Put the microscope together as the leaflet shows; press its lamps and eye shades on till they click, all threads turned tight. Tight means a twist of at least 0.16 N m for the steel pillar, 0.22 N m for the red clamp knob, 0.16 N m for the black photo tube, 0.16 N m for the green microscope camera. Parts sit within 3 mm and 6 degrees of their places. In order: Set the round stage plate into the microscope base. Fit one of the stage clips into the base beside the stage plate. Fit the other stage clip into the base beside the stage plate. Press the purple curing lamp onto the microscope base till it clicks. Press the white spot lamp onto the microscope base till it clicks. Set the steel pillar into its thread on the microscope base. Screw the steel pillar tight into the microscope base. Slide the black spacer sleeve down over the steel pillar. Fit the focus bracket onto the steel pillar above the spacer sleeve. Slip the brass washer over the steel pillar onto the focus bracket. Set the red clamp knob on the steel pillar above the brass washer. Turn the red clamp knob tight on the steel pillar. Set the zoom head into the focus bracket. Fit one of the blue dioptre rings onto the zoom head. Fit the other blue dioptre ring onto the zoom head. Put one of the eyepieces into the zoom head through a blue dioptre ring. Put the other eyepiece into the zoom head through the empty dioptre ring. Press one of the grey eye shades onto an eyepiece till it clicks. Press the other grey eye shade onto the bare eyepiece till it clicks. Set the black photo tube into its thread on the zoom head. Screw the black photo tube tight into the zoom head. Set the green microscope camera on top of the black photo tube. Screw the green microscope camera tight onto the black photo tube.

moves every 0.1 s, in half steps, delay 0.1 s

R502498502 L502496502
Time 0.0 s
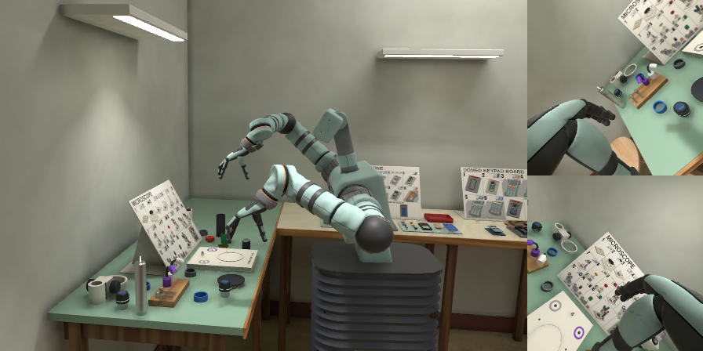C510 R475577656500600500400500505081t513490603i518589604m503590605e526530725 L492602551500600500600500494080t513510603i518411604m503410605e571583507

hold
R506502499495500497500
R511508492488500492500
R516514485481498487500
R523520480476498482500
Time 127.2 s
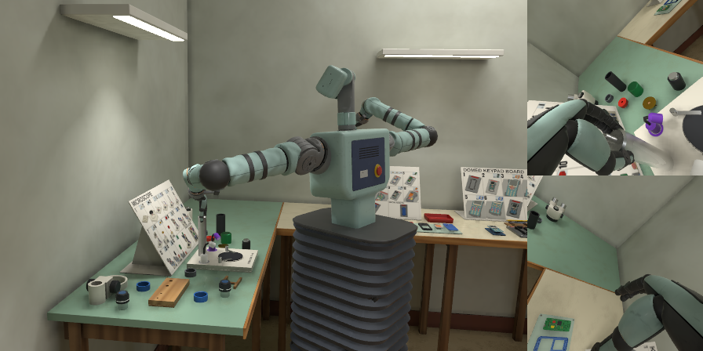C510 R605555782500600500422500562081t513490603i518589604m503590605e679542732 L445618659500600500490500400023t513479604i518443606m504443605e467561569

L500496500500550500500
L502496499500550500500
L502496499500550500500t501464483
L502496499500550500500
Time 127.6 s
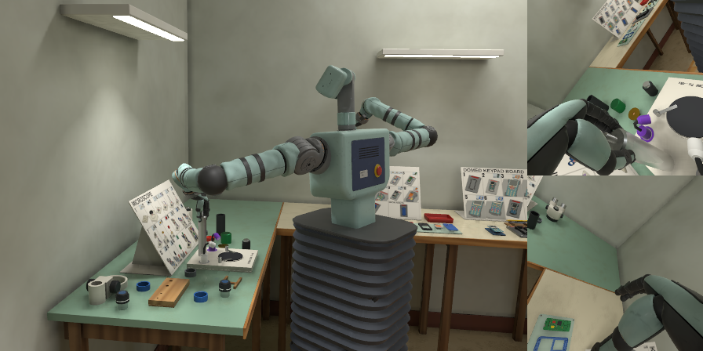C510 R605555782500600500422500562081t513490603i518589604m503590605e679542732 L445618659500600500454500411023t515479604i518443606m504444605e464566576

L504496498500548500500
L504496498500542500500
L504496498500530500500t497464483i500523491m500516493
L501496497500486500500
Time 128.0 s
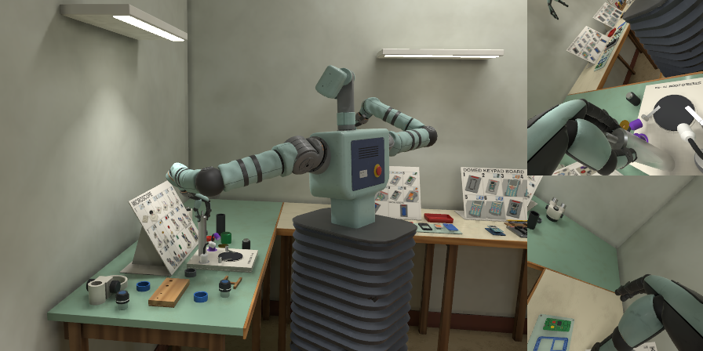C510 R604555782500600500422500562081t513490603i518589604m503590605e679542732 L445618659500600500430500429023t517479604i518443606m504445604e462568582

hold
Lt496464482i495520492
L502498499500500500500
Lt499464483m502517492
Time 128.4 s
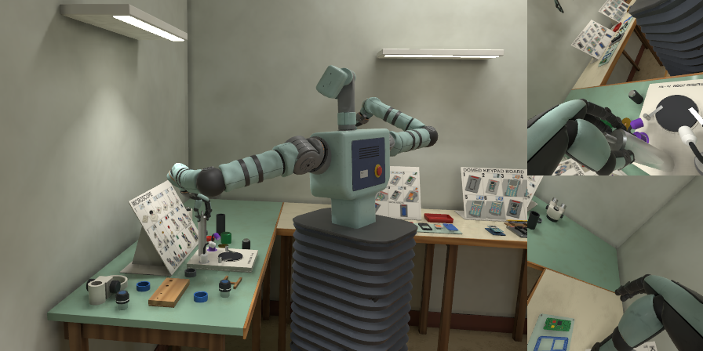C510 R605555782500600500422500562081t513490603i518589604m503590605e679542732 L445618659500600500438500422022t513479604i521444605m502444605e463567579

L499496503500500500500t499480494i498510497m501509496
L499496503500496500500t501500500i502501500m500501500
L499496503500494500500t500501500i501500500m499499500
L499496503500494500500t500501500i501499500m500498500
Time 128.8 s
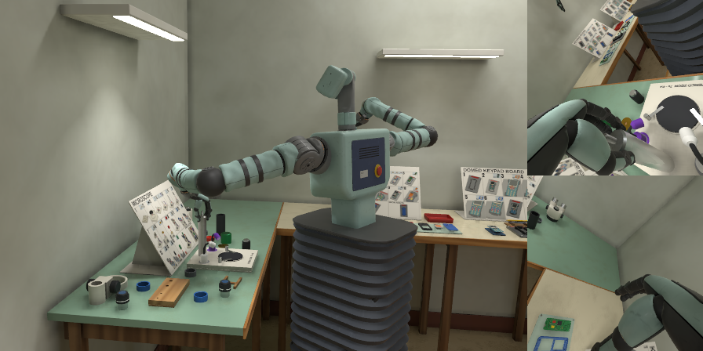C510 R605555782500600500422500562081t513490603i518589604m503590605e679542732 L445618659500600500440500420026t514482604i523444606m503443605e463567579

L501496502500494500500t500501500i500498500m500498500
L500496500500492500500i500497500m500497500
L502496499500492500500t499498500i497502500m503504500
L502498499501494502500i497502500
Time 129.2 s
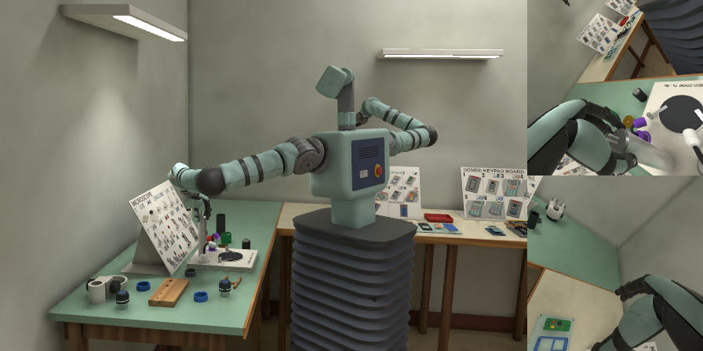C510 R605555782500600500422500562081t513490603i518589604m503590605e679542732 L445618659500600500444500417030t514484605i522441606m503441605e463567578

L501498497501496502500t499498500
Li499502500m501500500
Lt500483496i499509497m499506497
Lt502469490i498516495m499513494
Lt504460482i497521492m499519491
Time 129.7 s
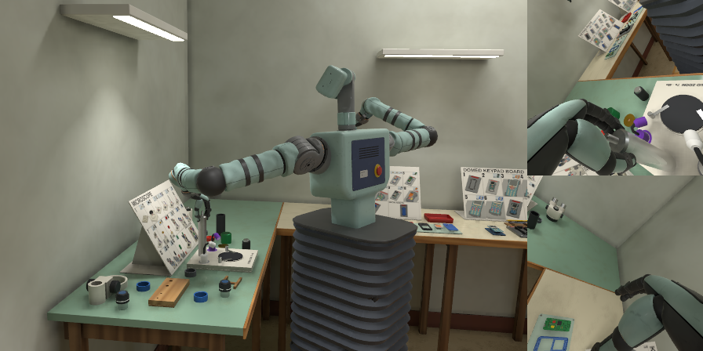C510 R605555782500600500422500562081t513490603i518589604m503590605e679542732 L445618659500600500446500416024t513481604i521444605m505445605e464567578

hold
L502496499500502500500i496521492
L504496498500516500500m498519491
L504496498500530500500
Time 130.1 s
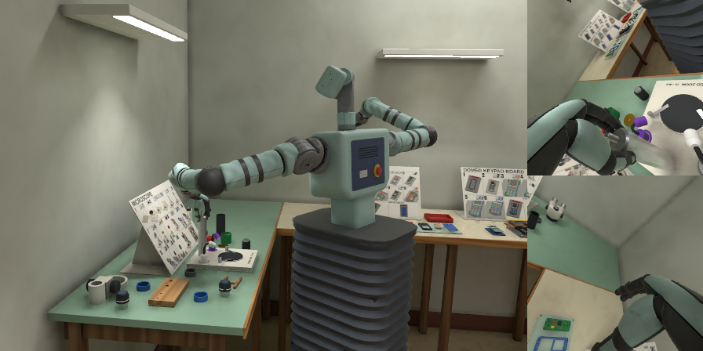C510 R605555782500600500422500562081t513490603i518589604m503590605e679542732 L445618659500600500442500418024t515480605i519443605m506445605e463567578

L504496498500534500500
L503496497498536501500
L505496496498538501500
L505496496500536500500t498471489i500518494m500513494
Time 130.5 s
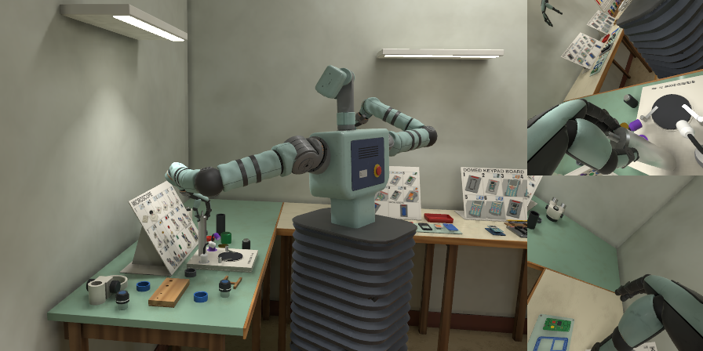C510 R604555782500600500422500562081t513490603i518589604m503590605e679542732 L444618660500600500423500437023t520480604i518443606m505446605e461568585

L507496495499528498500t497489498i500506499m500504499
L502496495500488500500t497501500i500499500m500498500
L502496495t497501500i499499500m500497500
L502496495501494502500t498501500i500498500m500496500
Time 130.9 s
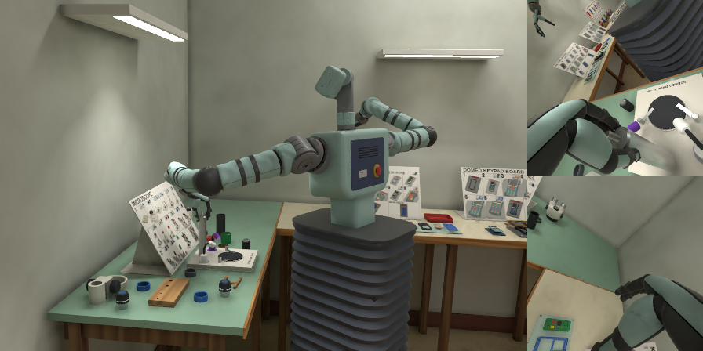C510 R605555782500600500422500562081t513490603i518589604m503590605e679542732 L445618660500600501422500437027t519483605i518441606m504445605e461568585

Lt499502500i500498500m500497500
Lt499505500i500495500m501494500
Lt497506500i501493500m501491500
Lt496503500i501496499m501494500
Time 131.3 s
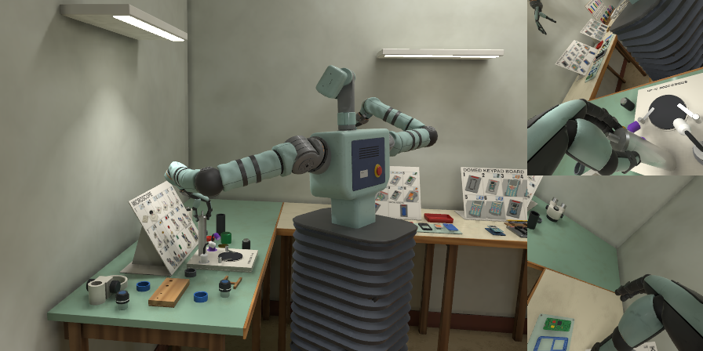C510 R605555782500600500422500562081t513490603i518589604m503590605e679542732 L445618660499600500422500438037t518487605i519436606m505438605e461568585

Lt496501500
L503498497t497499500
L503500497499496498500t498499500i501500500
L501500497497494499500
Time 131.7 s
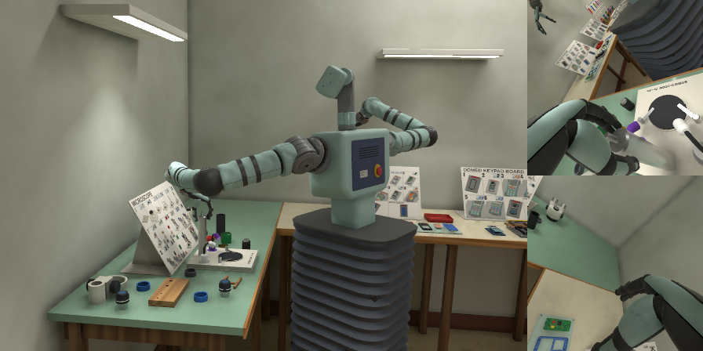C510 R605555782500600500422500562081t513490603i518589604m503590605e679542732 L445618659500600500423500437039t514487605i520435605m506435605e461568585

L501498497498494501500
L502496499500494500500
L502498499500492500500
L499498498500492500500t499495500i500505500m500505500
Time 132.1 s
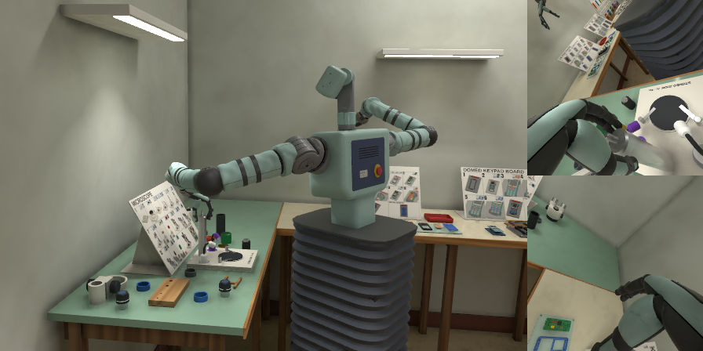C510 R605555782500600500422500562081t513490603i518589604m503590605e679542732 L445618659500600499426499432039t513487605i520435605m506435605e462568584

L501496497502494499500
L502496499502494499500t500495500i500505500m500505500
Lt500495500i500505500m500505500
Lt500500499i500505500m500505500
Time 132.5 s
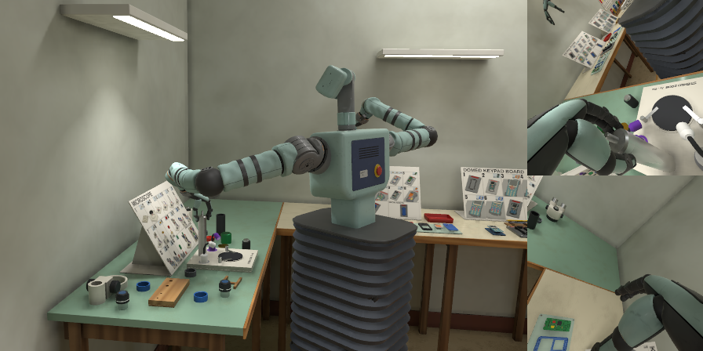C510 R605555782500600500422500562081t513490603i518589604m503590605e679542732 L445618659500600500429500430029t513483605i520441605m506441605e462568583

L501498497t500501500i500505500m500505500
Lt500498500i499500500m500501500
Lt501483497i499506499m500505498
L499498498500502500500t503469490i498513496m499512495
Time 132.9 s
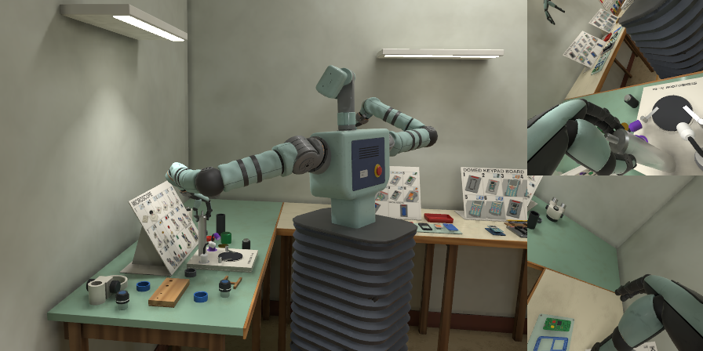C510 R605555782500600500422500562081t513490603i518589604m503590605e679542732 L445618659500600500429500430026t512482605i520442605m506444605e462568583

L501498497500514500500t505460481i498519493m499518491
L503496497501528502500t505462482
L503496497501536502500t504462482i497522492m499519491
L503496497498536501500
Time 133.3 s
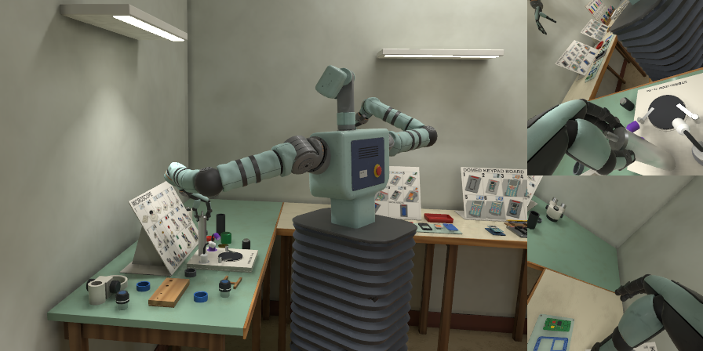C510 R604555782500600500422500562081t513490603i518589604m503590605e679542732 L445618659500600500416500446023t516479604i520442606m503445605e461569586

L503496497498528501500
L503496497500520500500
L503496497500514500500
L503496497500512500500t498463482m503516492
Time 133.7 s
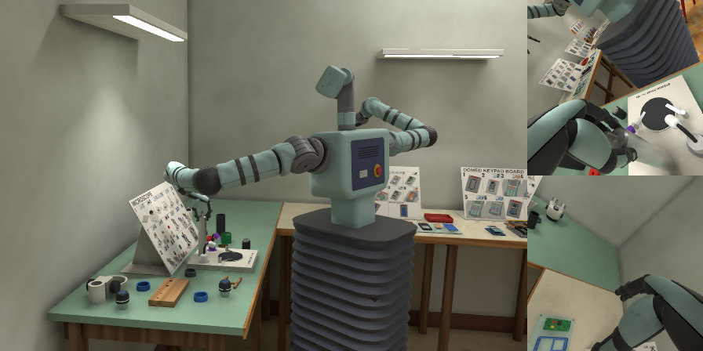C510 R605555782500600500422500562081t513490603i518589604m503590605e679542732 L445618659500600500410500457022t518479604i519442605m502447604e460569591

L501496497500500500500
Lt495463482
hold
hold
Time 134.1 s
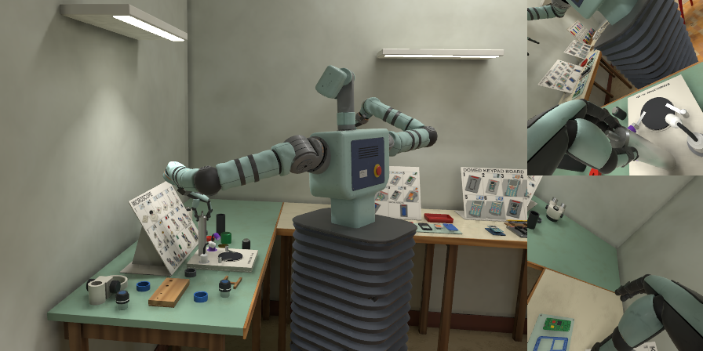C510 R605555782500600500422500562081t513490603i518589604m503590605e679542732 L445618660500600500410500456023t519479604i519442606m505446605e460569591

Lt493462482
L501498497500500500500
hold
Lt492462482
hold
L501498497500500500500
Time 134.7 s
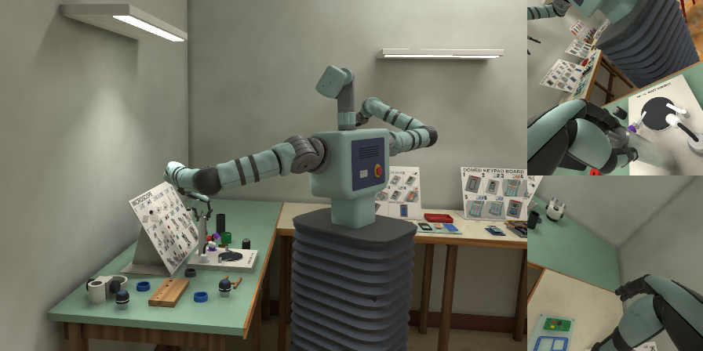C510 R605555782500600500422500562081t513490603i518589604m503590605e679542732 L445618660500600500410500456023t518479605i520442606m505446605e460569591

Lt491462481i498522492
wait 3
Lt495477492i498512496m500510496
Lt499498500i500501500m500501500
Lt500501500i500499500m500499500
Lt499501500i500499500m500498500
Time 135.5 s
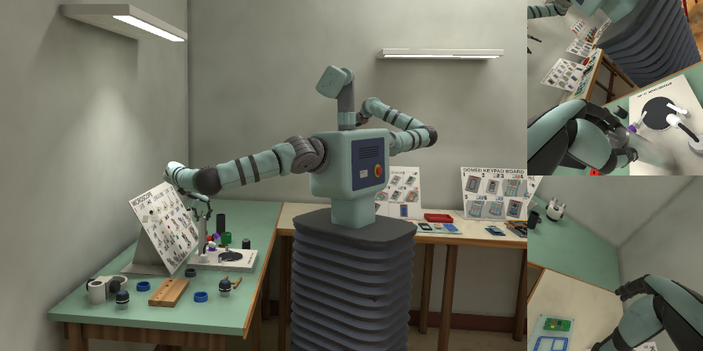C510 R605555782500600500422500562081t513490603i518589604m503590605e679542732 L445618660500600500411500455025t519481605i521441606m505445605e460569591

Lt499501500i500498500m500498500
Lt499502500i500498500m500497500
Lt498507500i499493500m500492500
Lt496508500i499493500m500490500
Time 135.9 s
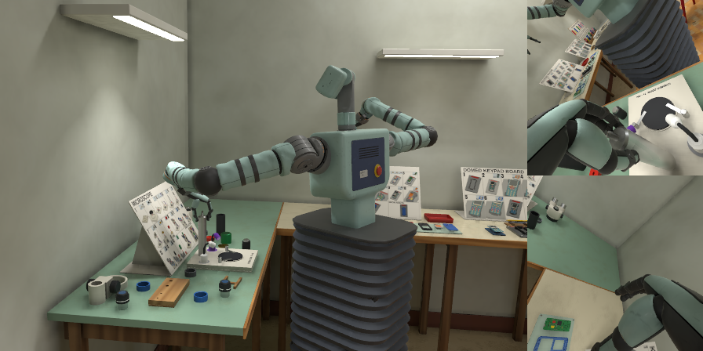C510 R605555782500600500422500562081t513490603i518589604m503590605e679542732 L444618660500600500410500456032t518484605i521437606m505440605e460569591

Lt496505500i499496500m500493500
hold
Lt498500500
hold
L501490497t499499500
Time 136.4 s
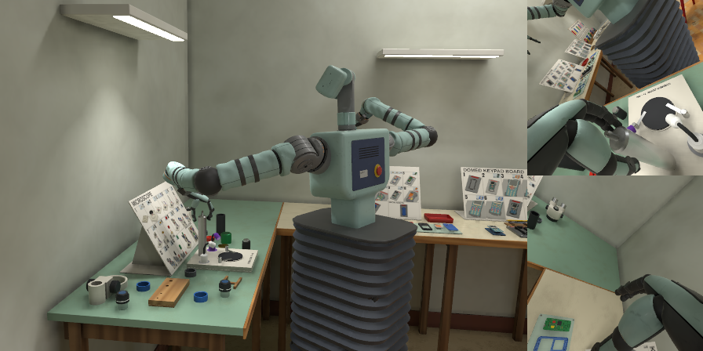C510 R605555782500600500422500562081t513490603i518589604m503590605e679542732 L445618660500600500410500456043t514489605i520433606m505433605e460569591

L503474497500502500500
L503460497
L500452496
L502446499
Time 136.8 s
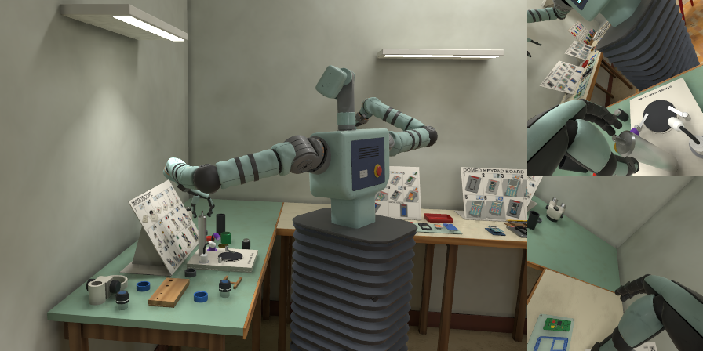C510 R605555782500600500422500562081t513490603i518589604m503590605e679542732 L445612659500600500410500456042t513488605i520433606m505433605e459565590

L503446507501500502500
L505450528506498504500t500505500i500495500m501495500
L511456565512496508500t500508500i500492500m501492500
L517466593515494511500
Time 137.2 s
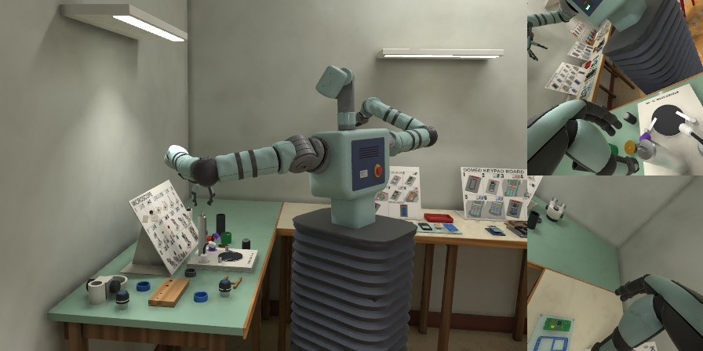C510 R605555782500600500422500562081t513490603i518589604m503590605e679542732 L445601664498600503410499455046t513490605i520431606m505431605e457561593

L519482605516492513500m500496500
L520494611521492515500
L520502611524492516500
L519508609524490516500
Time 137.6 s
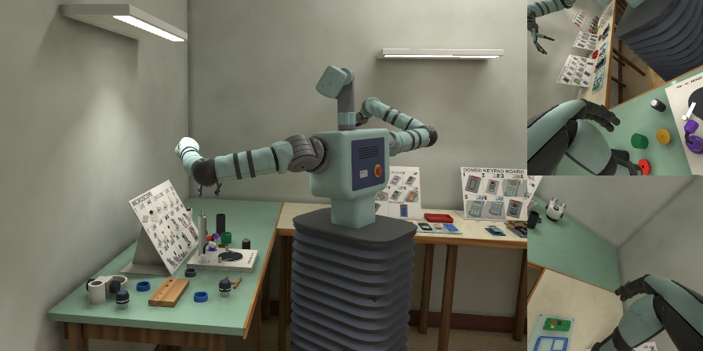C510 R605555782500600500422500562081t513490603i518589604m503590605e679542732 L449599692486597518414496450057t513496605i520426606m506426605e457566607

L519516609527490517500
L518524607527490517500
L519532605526490515500
L518544601526492515500
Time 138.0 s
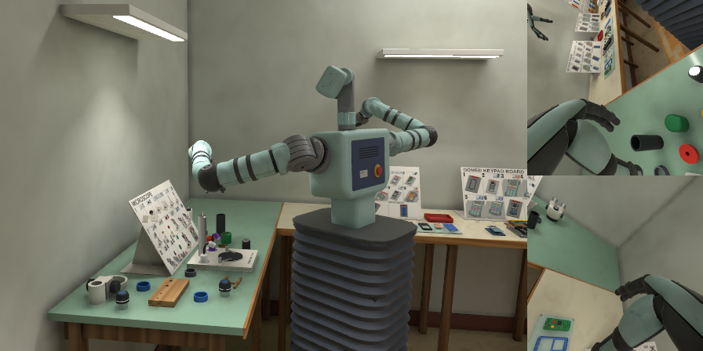C510 R605555782500600500422500562081t513490603i518589604m503590605e679542732 L452603714475592531417496444058t513496605i520426606m506426605e461575622

L517558593525492513500
L513566575522492512500
L510572550518494512500
L507566527514496507500
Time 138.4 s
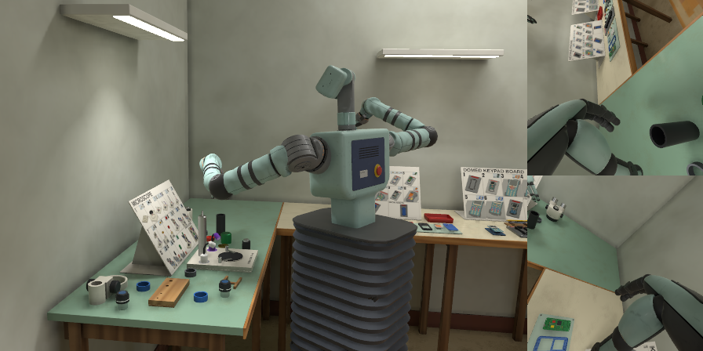C510 R605555782500600500422500562081t513490603i518589604m503590605e679542732 L455616733465583544421499439058t513496605i520426606m506426605e469585632

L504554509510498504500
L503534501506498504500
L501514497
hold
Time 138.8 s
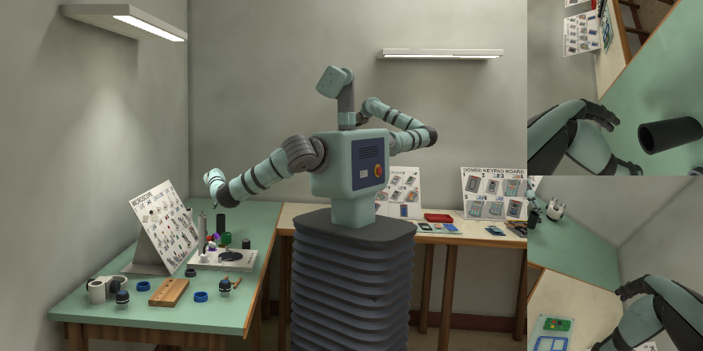C510 R605555782500600500422500562081t513490603i518589604m503590605e679542732 L456626736462579548422500438058t513496605i520426606m506426605e473590633

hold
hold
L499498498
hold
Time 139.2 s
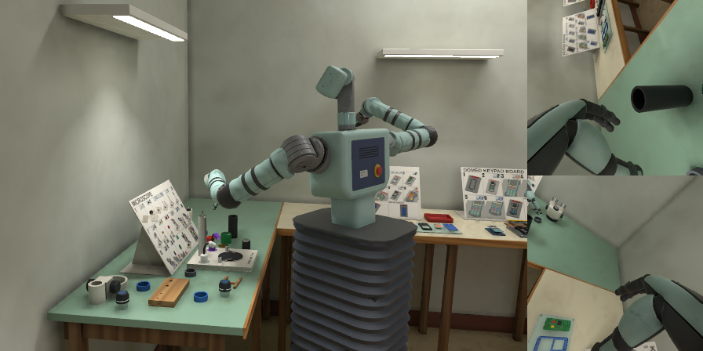C510 R605555782500600500422500562081t513490603i518589604m503590605e679542732 L456626736461579548422500437058t513496605i520426606m506426605e473590633

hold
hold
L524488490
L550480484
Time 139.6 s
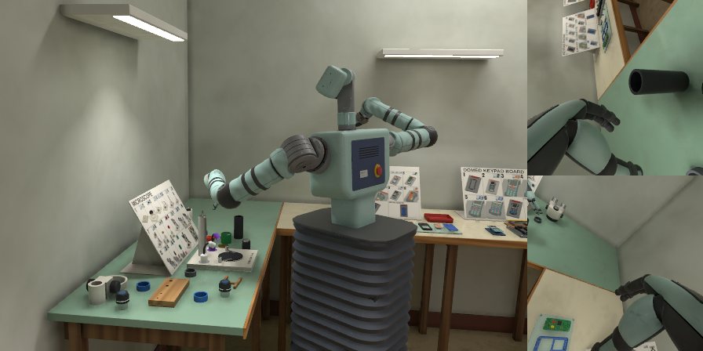C510 R605555782500600500422500562081t513490603i518589604m503590605e679542732 L456626736461579548422500437058t513496605i520426606m506426605e473591632

L569482478
L577490477
L560504482
L535516490
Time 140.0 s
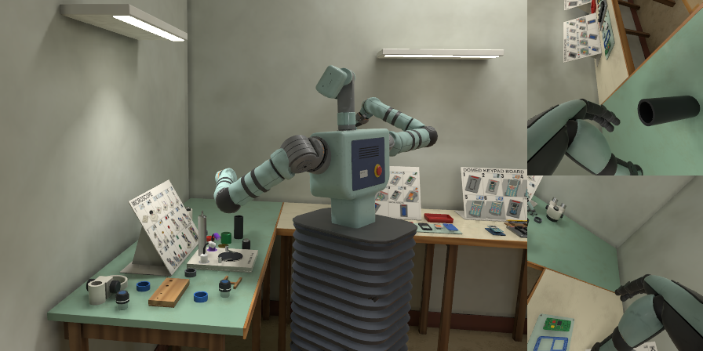C510 R605555782500600500422500562081t513490603i518589604m503590605e679542732 L471624732461579548422499437058t513496605i520426606m506426605e473594626

L517512495
L505502496
hold
hold
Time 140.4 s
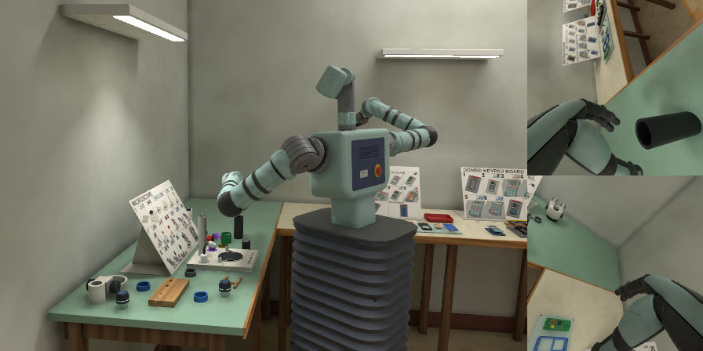C510 R605555782500600500422500562081t513490603i518589604m503590605e679542732 L475626731461579548422500437058t513496605i520426606m506426605e474596625

hold
hold
hold
L498498496
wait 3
L506514498
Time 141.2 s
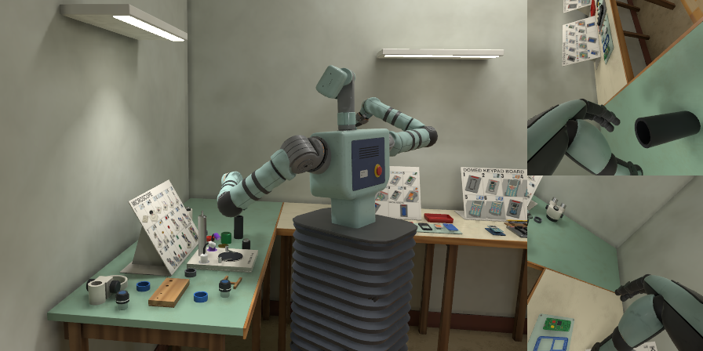C510 R605555782500600500422500562081t513490603i518589604m503590605e679542732 L474626731461579548422500437058t513496605i520426606m506426605e474596625

L510532498503500501500
L507538497
L503536497
L501532497
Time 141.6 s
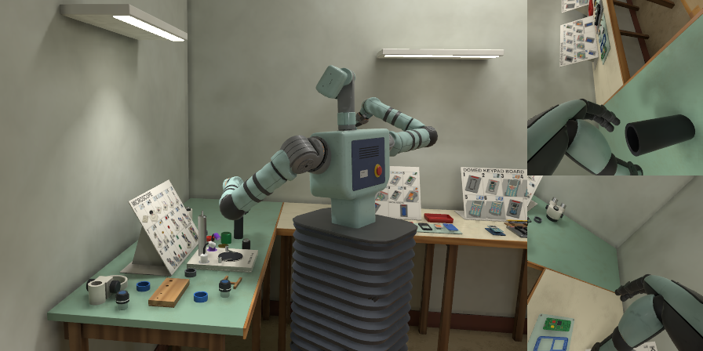C510 R605555782500600500422500562081t513490603i518589604m503590605e679542732 L476633731461578549422500437058t513496605i520426606m506426605e477599625

L501528497
L501514497
hold
hold
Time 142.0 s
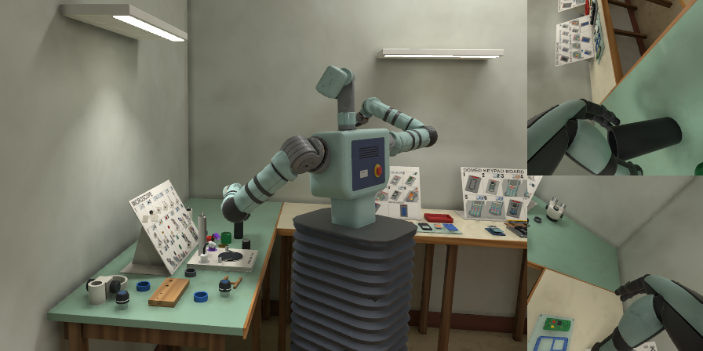C510 R605555782500600500422500562081t513490603i518589604m503590605e679542732 L476638731461578548422500437058t513496605i520426606m506426605e479600625

Lt500499500i500501500m500503500
Lt500497500i500503500m500505500
hold
Lt500497500i500503500m500505500
Lt499497500i500503500m500505500
Lt499497500i500504500m500505500
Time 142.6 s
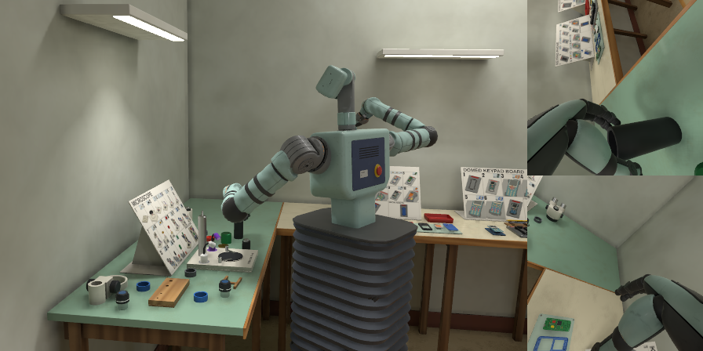C510 R605555782500600500422500562081t513490603i518589604m503590605e679542732 L476638731461578548422500437050t513493605i520429606m505431606e479600625

Lt500497500m500506500
Lt500497500i500504500m500506500
Lt500496500i500505500m500506500
Lt500496500i500506500m500506500
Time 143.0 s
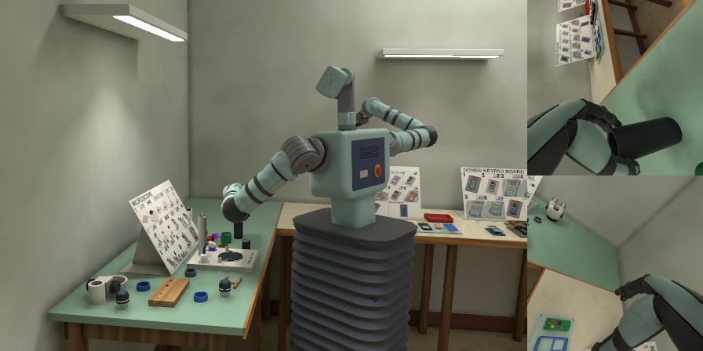C510 R605555782500600500422500562081t513490603i518589604m503590605e679542732 L476638731461578549422500437041t513490605i520433606m505438606e479600625

Lt500501500i500506500m500501500
Li500507499
Li500507499
Lt500493499i500503499m500504498
